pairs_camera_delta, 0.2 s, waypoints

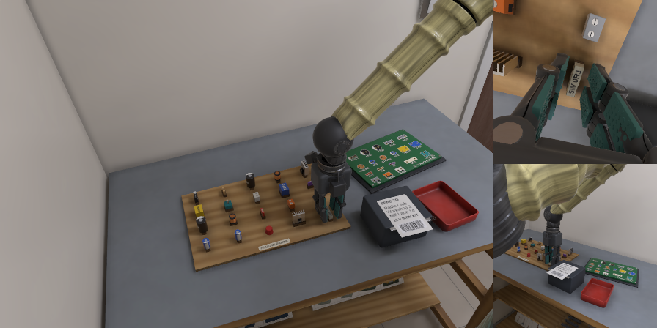R 210 115 954, 10 75 65, 96 -24 13, 26. Base. Camera 766, -9 -75 -65

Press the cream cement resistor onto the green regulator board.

position x=+0 y=+0 z=+0 rotation rx=+0.4 ry=-0.1 rz=+0.0 grip=-26 | base forward=+0 left=+0 turn_left=+0.0
